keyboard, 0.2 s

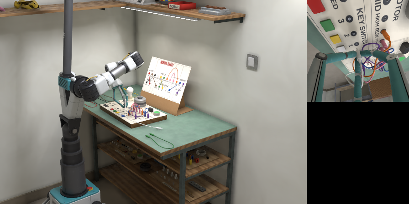R -206 1028 2760, 35 85 -40, 91 -40 -7, 7, tips 0 -9 198, 10 6 199, -7 4 198. Base. Camera 1935, 0 34 94, 100 0 0

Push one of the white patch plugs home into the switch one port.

> d1 f3 s1 i1 j1
